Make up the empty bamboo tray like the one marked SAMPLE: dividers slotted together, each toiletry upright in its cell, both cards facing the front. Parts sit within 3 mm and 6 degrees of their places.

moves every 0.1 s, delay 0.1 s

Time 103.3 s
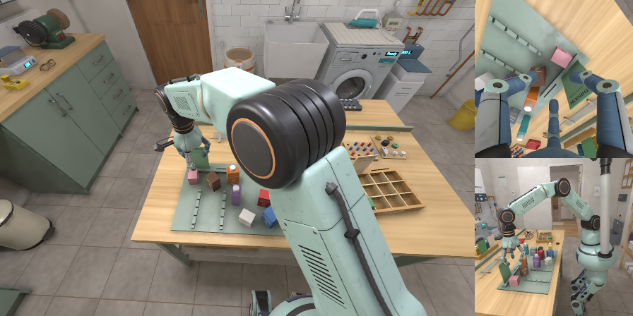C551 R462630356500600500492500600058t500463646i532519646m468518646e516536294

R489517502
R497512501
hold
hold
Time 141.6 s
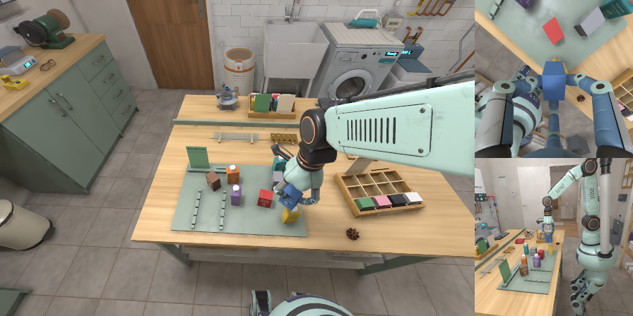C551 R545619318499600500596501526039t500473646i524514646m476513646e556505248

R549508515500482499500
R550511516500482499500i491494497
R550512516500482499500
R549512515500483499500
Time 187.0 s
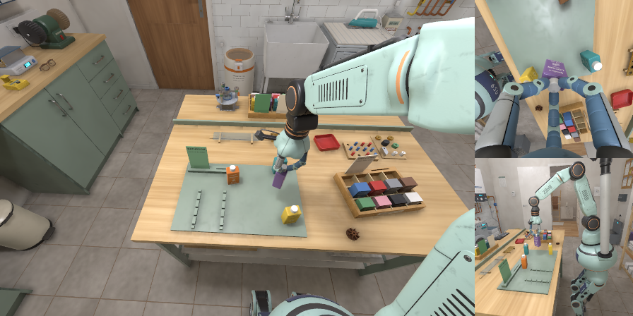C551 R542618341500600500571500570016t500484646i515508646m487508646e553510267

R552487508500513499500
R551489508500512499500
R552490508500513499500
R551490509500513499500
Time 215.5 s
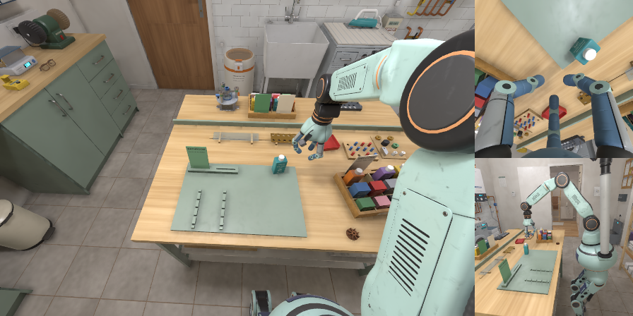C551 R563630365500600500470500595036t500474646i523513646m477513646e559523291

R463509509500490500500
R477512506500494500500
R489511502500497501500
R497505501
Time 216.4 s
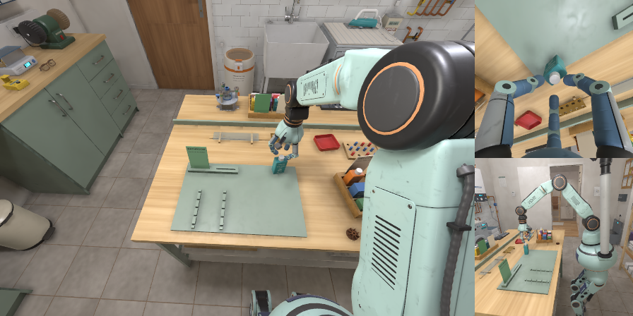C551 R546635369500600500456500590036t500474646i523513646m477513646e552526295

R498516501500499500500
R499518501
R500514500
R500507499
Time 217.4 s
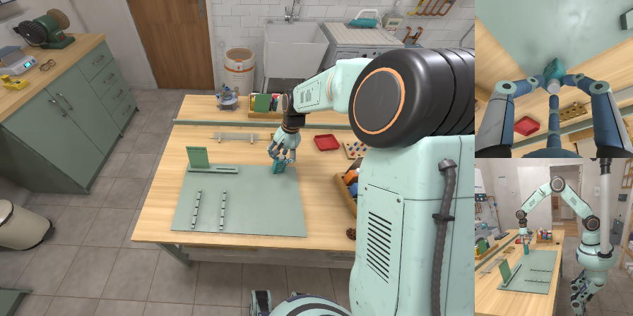C551 R546642369500600500456500590034t500475646i522513646m478513646e552529298

Rt500502499i496498498m504498498
Rt500505498i493496496m508495496
Rt500506497i491495495m509495495
Rt500507497
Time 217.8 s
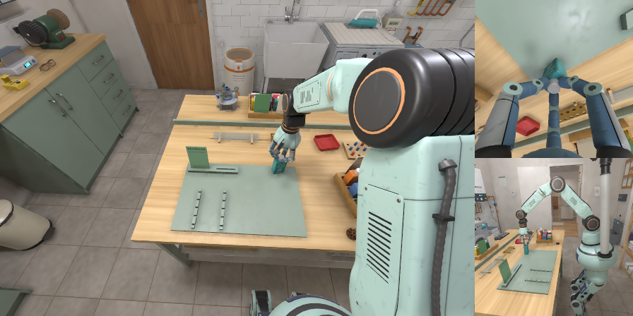C551 R546642369500600500456500590018t500483646i515508646m485509646e552529298

Rm508495496
hold
Rm509495496
Rt500507497
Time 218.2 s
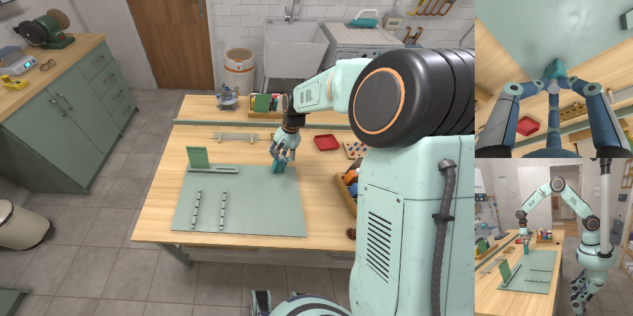C551 R546642369500600500456500590017t500484646i514508645m485508646e552529298

R500499500i491495496m509494495
R500493500
R502486500m510494495
R511479498t500508496i490495495
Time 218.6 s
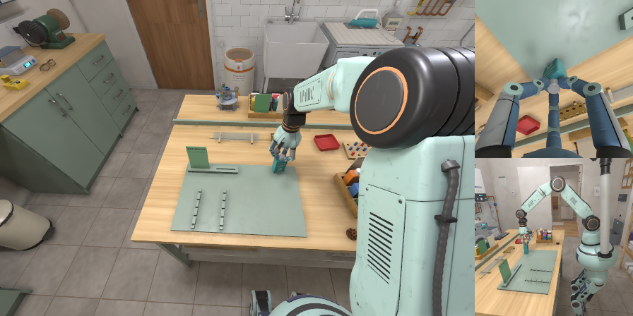C551 R546640369500600500456500590017t500484646i514508646m485508646e552529298

R522473496i490494495m511493494
R533472494500501500500t500509496i489494494
R541472493
R545472492500501500500
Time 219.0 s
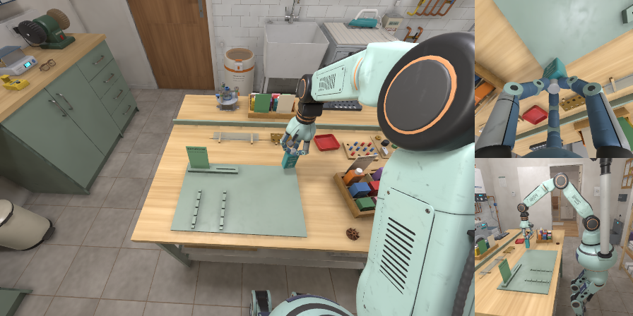C551 R557629367500600500456500590016t500484645i514508646m486508646e556524292

R545473492
R545474492499502499500
R546473492
R546473493500501499500
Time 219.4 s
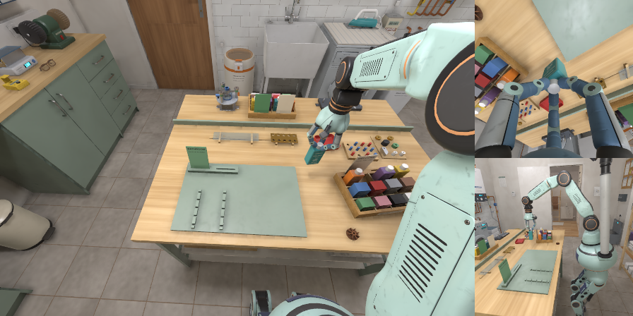C551 R577617364500600500458500591016t500484645i514508645m485508646e562520286

R545474492500501500500
R545474492
R546476492500502499500
R548480492
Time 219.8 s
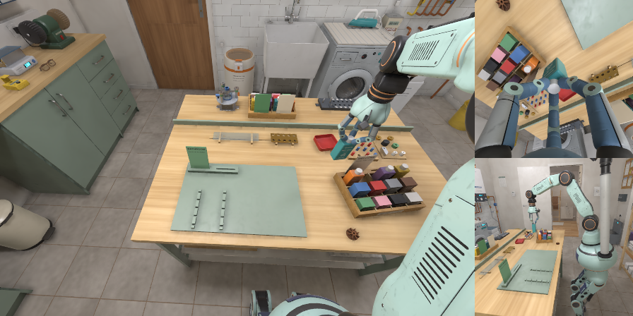C551 R597606361499600500459499591016t500484645i514508645m485508646e568518282

R548485492499501499500
R549493492499501500500
R550500492500502500500
R541508493
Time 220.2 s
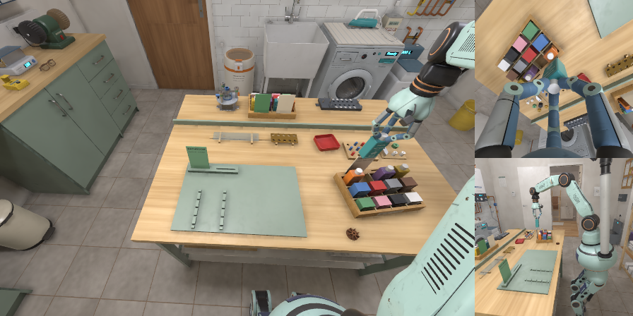C551 R618601357499600500461500592016t500484645i514508645m485508646e576520283

R528516495
R518530497
R511542498
R507548499
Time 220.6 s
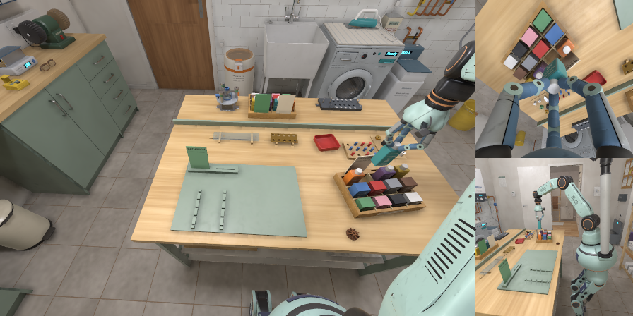C551 R630611356499600500462500593016t500484645i514508645m485508646e583524285

R503548500
R500541500
R499528500
R500515500
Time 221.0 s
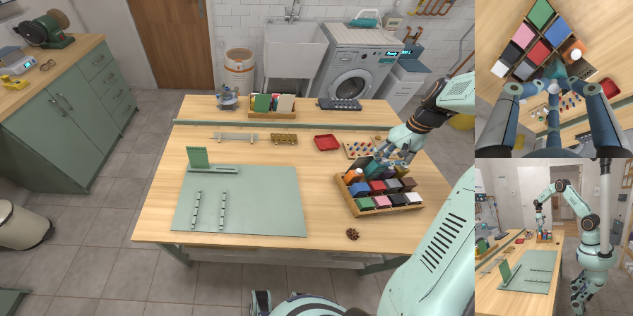C551 R631630355500600500462500593016t500484645i514508645m485508646e586529290

hold
hold
hold
hold
R500506500499499499500
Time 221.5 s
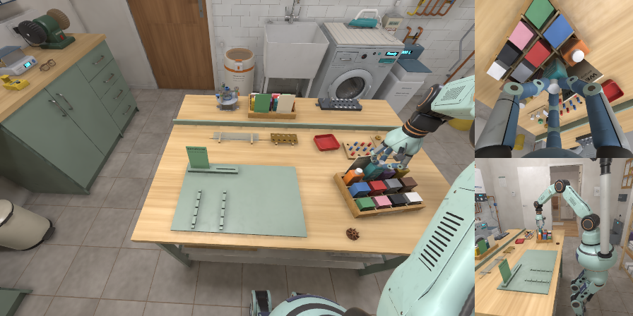C551 R631632355500600500462500593016t500484645i514508645m485508646e587530291

R500513501499497499500
R500520501
R501522500
R500518500
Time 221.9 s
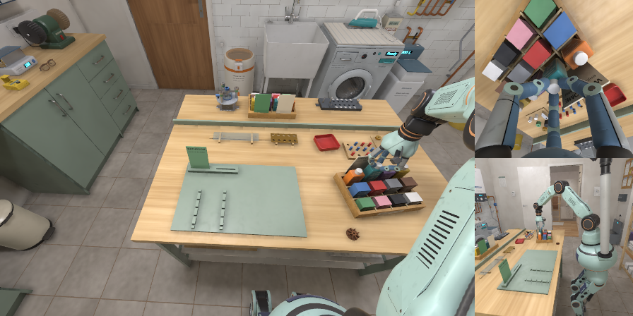C551 R631637356501600499460501592016t500484645i514508645m485508646e588532293

R500512500
R500506500
hold
Ri490494495m511492494
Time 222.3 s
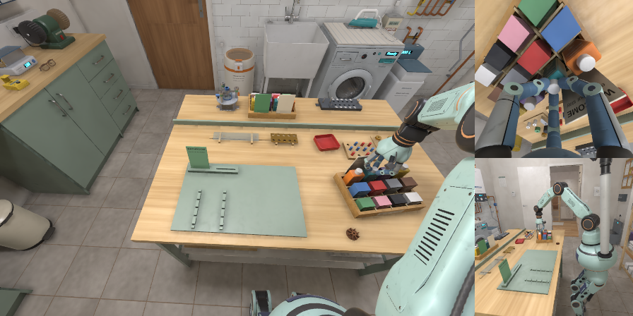C551 R631643356501600499460501592016t500484645i514508645m485508646e589534295

hold
Rt500507497i493495497m508494496
Rt500502499i497498499m503498499
Rt500499500i501501500m499501500
Rt500497500i503502500m497502500
Rt500497500
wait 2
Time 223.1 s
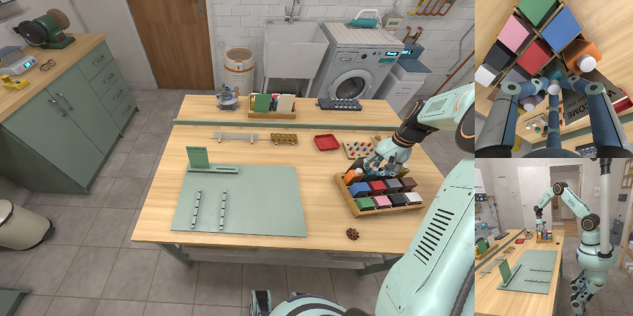C551 R631643356501600499460501592023t500480646i516509645m483510646e589534295

hold
R500493500t500498500i502501500m498501500
R500483500m497502500
R500470500t500498500i502501500
R499461500t500498501i502501501m498501501
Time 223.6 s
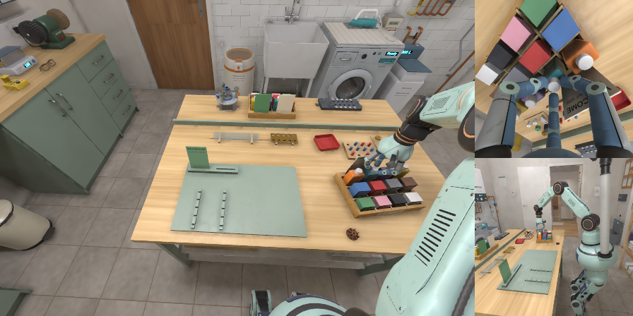C551 R631640356501600499460501592026t500479646i518510645m481510646e588533294

R496463500i502501501
R490471501500501500500
R476483503500502500500t500499500
R462492505500503500500
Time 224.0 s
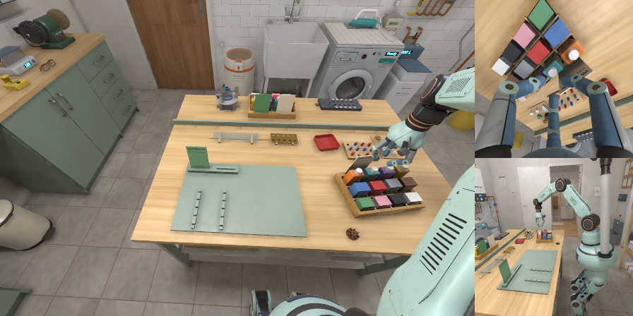C551 R629625356501600500460501592031t500477647i520511646m479512647e585527289

R451497506499503500500
R447498507500504500500
R445499507500504500500
R445500506500504501500
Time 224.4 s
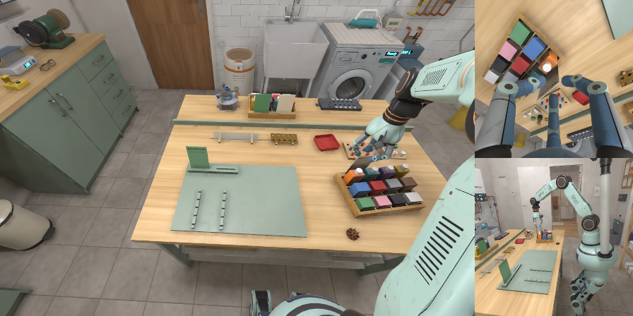C551 R610622358501600499465501594031t500476646i520511646m479512647e575523287

R446500506500504501500
R446500507500504501500
R445500507500504501500
R446500507500505501500
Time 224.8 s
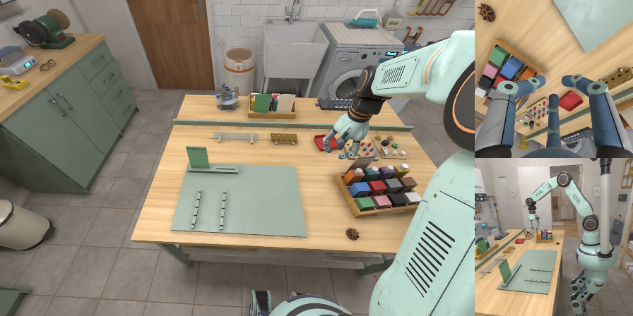C551 R586622361501600499471501596031t500476646i520511646m479512647e566520286

R446500506500505501500
R446500506501504501500
R445500507501504501500
R447499507500504501500
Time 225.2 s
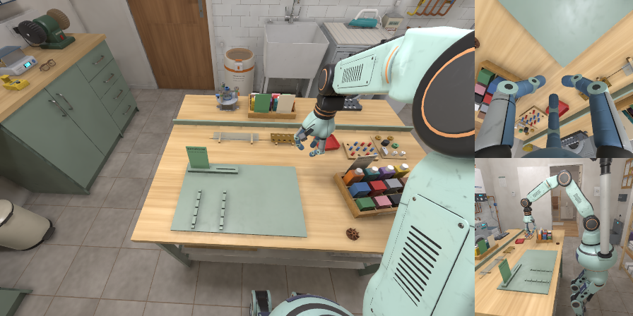C551 R562622363501600499478501597031t500476646i520511646m479512647e558520286

R447500507500504501500
R446500507500504501500
R445500506500504501500
R446500506500504501500
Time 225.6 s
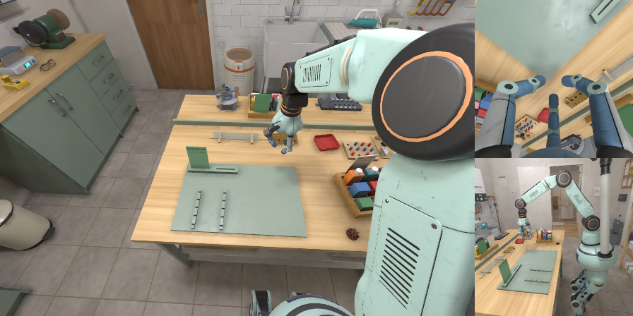C551 R538622366501600499484501599031t500476646i520511646m479512647e550522289

R446499507501504500500
R447500507501504500500
R446500506500504501500
R445500507500504501500
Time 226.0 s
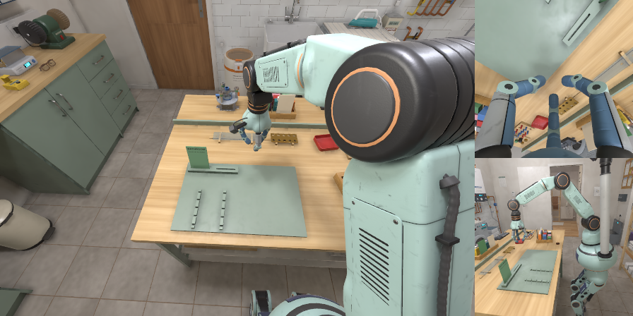C551 R515622369501600500490500599031t500476646i520511646m479512647e540526293

R447500507500504501500
R447500506501504501500
R446500506501504501500
R445500507500504501500
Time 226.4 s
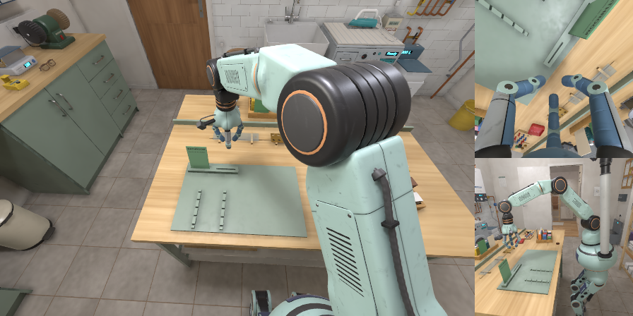C551 R491622371501600500496500600031t500476646i520511646m479512647e529533298

R448500507500504501500
R452501506501504501500
R463504504501503500500
R478506503
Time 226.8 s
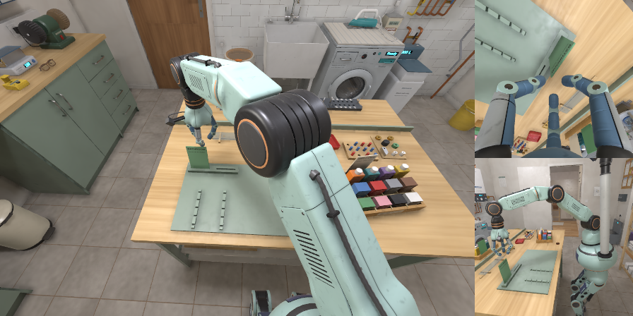C551 R468622374500600500502500600031t500476646i520511646m479512647e516546302

R490504502
hold
hold
hold
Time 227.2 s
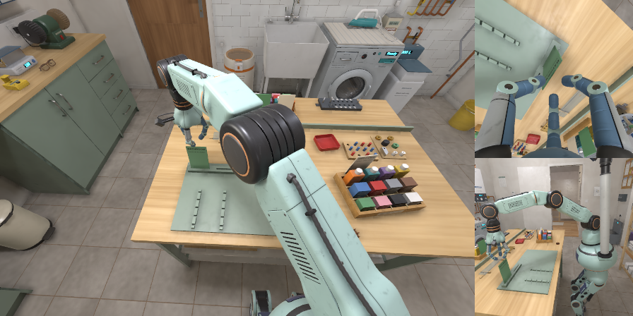C551 R462623375501600500504500600031t500476646i520511646m479512647e512552304

hold
R500507498494501501500
R500514497490501501500
R500521499492501500500
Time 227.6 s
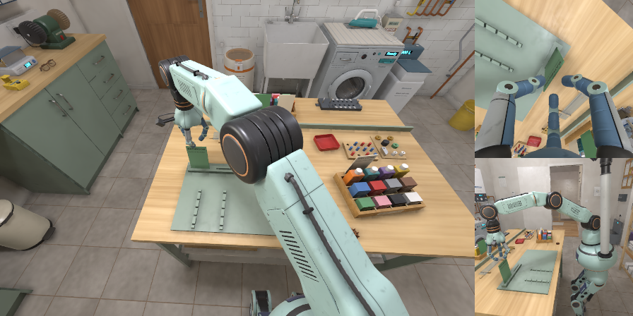C551 R462625374500600495504505600031t500476646i520511646m479512647e512554305

R500522500
R500518500
R501513500
hold
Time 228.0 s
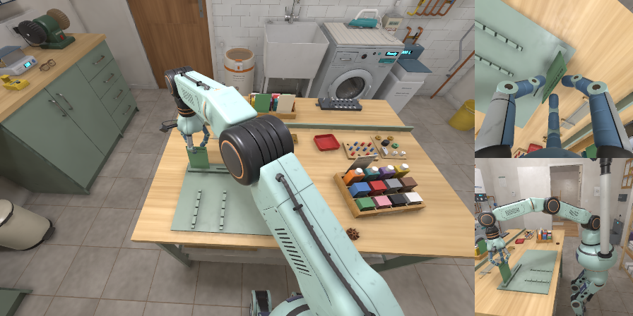C551 R462633374500600490505510599031t500476646i520511646m479512647e511561308

R500502500
hold
hold
Rt500505500i496498500m505498500
hold
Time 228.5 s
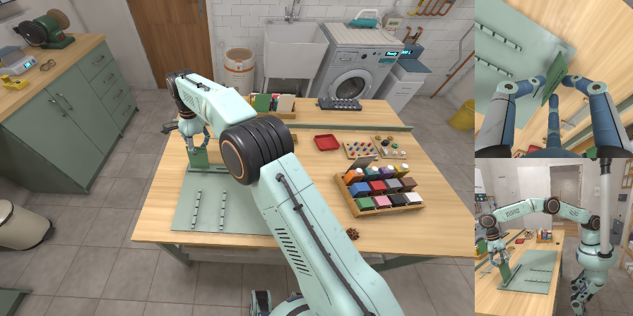C551 R462635374500600490505510599031t500476646i520511646m479512647e511561308

Rt500505500i496498500m505498500
Rt500505500i496498500m505497500
Rt500505500i496498500m504497500
Rt500505500i496498500m505497500
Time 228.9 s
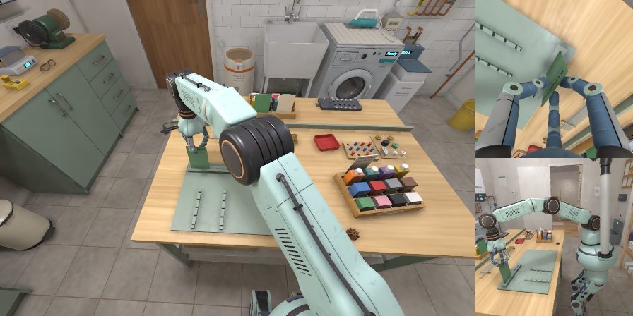C551 R462635373500600490505510599018t500483646i515509647m486509647e511561308

Rt500505500i496497500m505497500
Rt500505500i496497500m505497500
Rt500505500i496497500m505497500
Rt500500499i495497500m505497499
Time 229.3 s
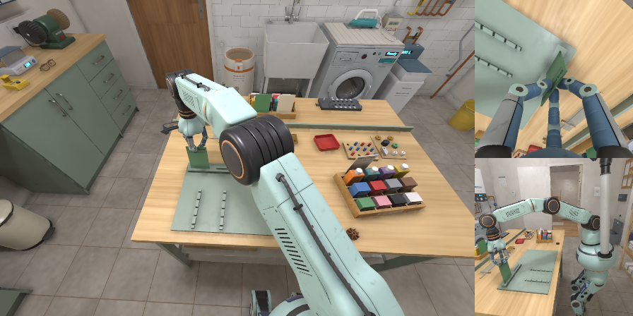C551 R462635374500600490505510599007t500489647i511506647m490506647e511561308

Rt500501499i498499499m502498498
Rt500508496i493495495m508494494
Rt500514493i487492491m513491491
Rt500517491i484490488m517489488
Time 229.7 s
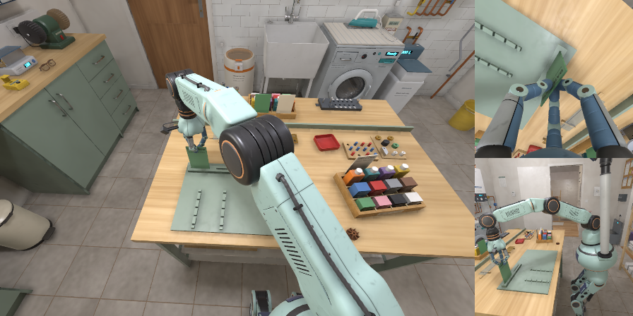C551 R462635373500600490505510599002t500490646i507505646m494505646e511561308

Rm516489489
hold
Ri486489490m515488489
hold
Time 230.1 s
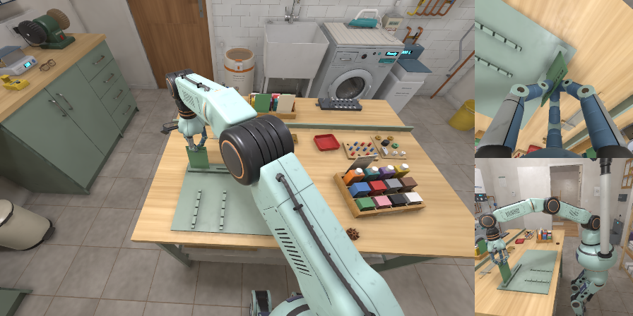C551 R462635373500600490505510599000t500491646i506505645m495504646e511561308

hold
R500493500
R500485500
R502476500t500515492i487489490m514487489
R506472499
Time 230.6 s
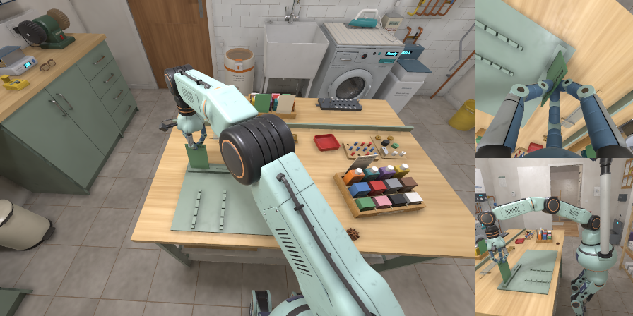C551 R462630373500600490505510599000t500491646i506504645m495504646e511560308

R520472499
R535475498500499500500
R546477498501498499500
R550480497
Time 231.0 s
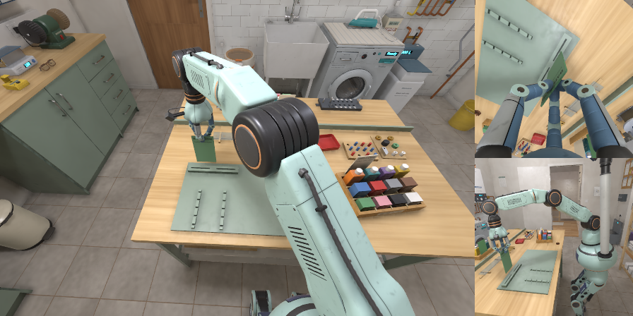C551 R473619373500600491504509599000t500491646i507504645m495504646e517550305

R551482497500499499500i487488490m513487490
R553482497500498499500
R552483497
R553484497501499499500
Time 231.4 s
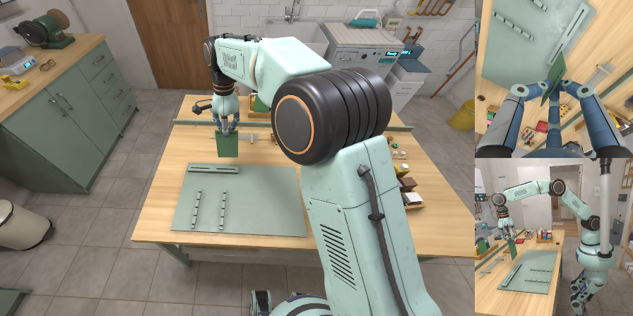C551 R496611372501600492501508600000t500490646i507504645m495504646e529536300

R553486497501499498500
R554487498501498498500
R553490498
R554491497500499499500t500516491i488488491m512487490
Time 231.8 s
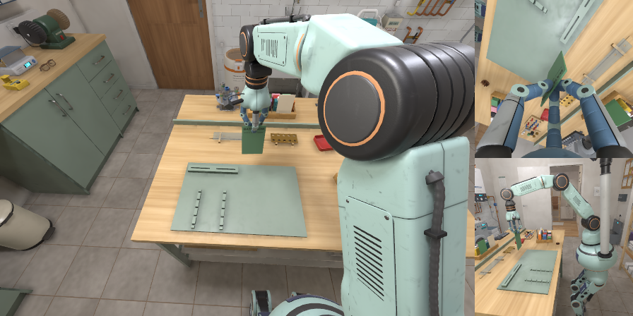C551 R519605371502600494499506600000t500490646i507504645m495504646e541527294

R553491497500499499500
R553492497501498498500
R554492497
R555492497501499499500
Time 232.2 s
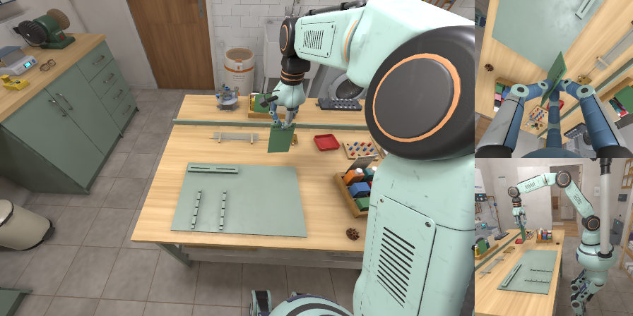C551 R543601370504600495497505600000t500490646i507504645m495504646e550522289

R553492498500498499500
R553492497500498498500
R553492497501499498500t500517490i489488490m511486490
R554492497501499499500
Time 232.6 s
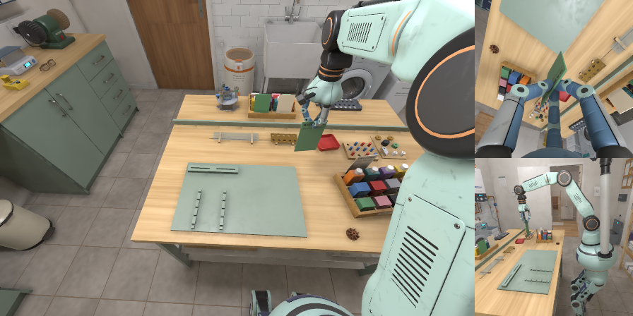C551 R566598369505600496495505600000t500490646i507504645m495504646e558520286

R555492497501498499500
R553492498
R554493497501499498500
R555493497501499498500
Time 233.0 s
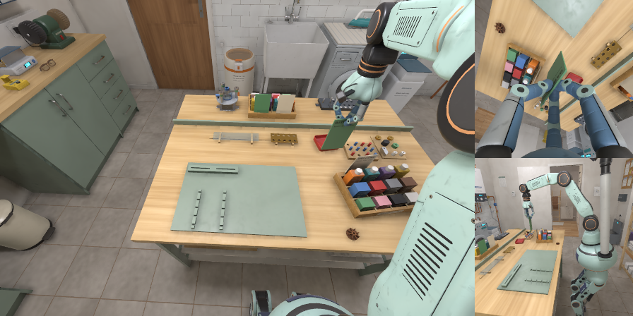C551 R590594368505600497493503600000t500490646i506503645m495503646e565520286

R555494497i490488491m510486491
R554495497500498499500
R553497498501498499500
R554497497501499499500
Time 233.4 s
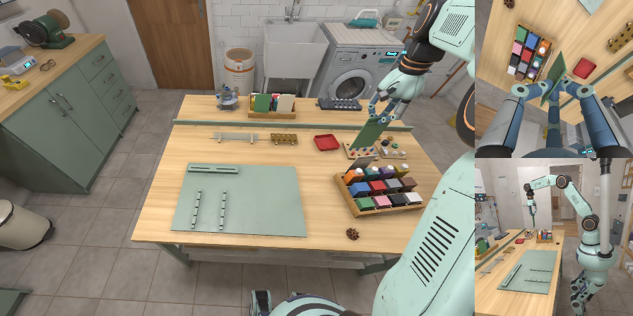C551 R613592367506600499491502600000t500490646i507503645m495503646e574523288

R555499497501499498500
R552502497501498498500
R548509498
R540517498501499499500
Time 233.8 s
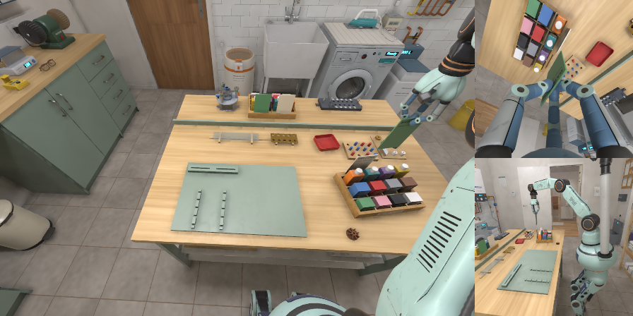C551 R637592366508600500489501599000t500490646i507503645m495503646e585529291

R534530498i491488492m509486491
R526540499
R513547500
R504549500500499499500
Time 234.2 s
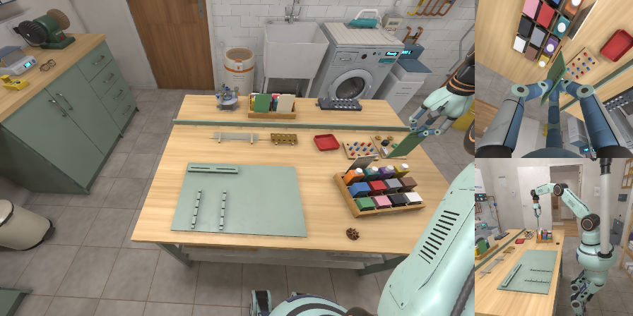C551 R650607366508600501488500599000t500490646i507503645m494503646e593536294

R500541500
R499530500
R499516500
R500505500
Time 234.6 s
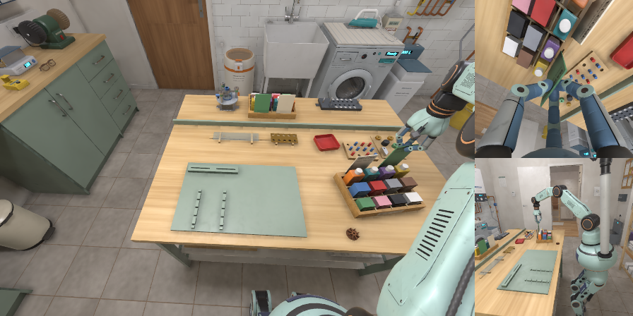C551 R650623365509600501487500599000t500490646i507503645m494503646e595539296

hold
Rt500518489i492487492m508486492
hold
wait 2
R498501505499501500500
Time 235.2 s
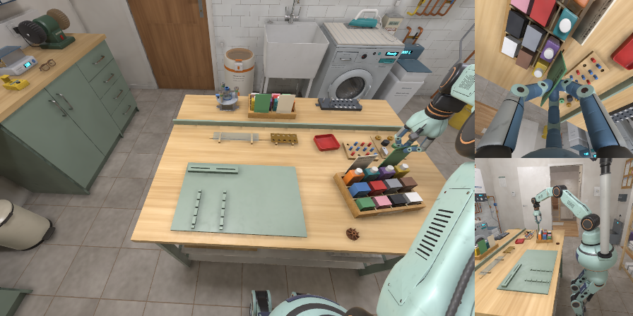C551 R651623365509600501487500599000t500490646i507503645m494503646e595539297

R497503509498501499500
R498504508
R500504503
R500503500
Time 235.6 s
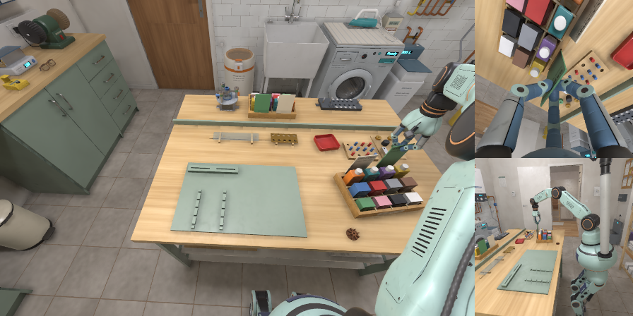C551 R650624368510600499488502599000t500490646i507503645m494503646e595542299

R500503499
R500502500
hold
hold
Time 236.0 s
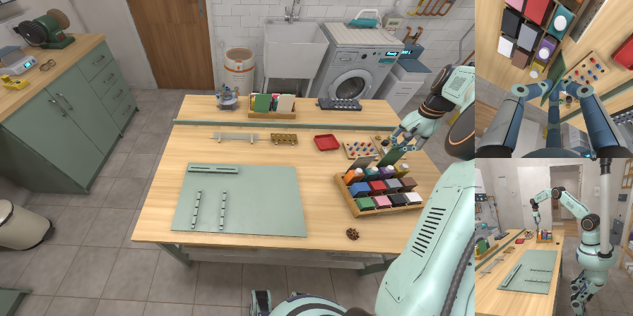C551 R650625368510600499488502599000t500490646i507503645m494503646e595542299

hold
R500501500
R501503500
R501505500
R500507500
R498506499
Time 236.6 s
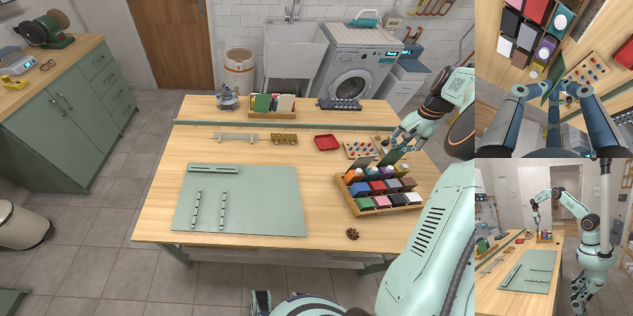C551 R650627368510600499488502599000t500490646i507503645m494503646e596543299

R498503499t500519488i493487493
R501503500500500503500
R505505501500500505500
R506504500500500504500
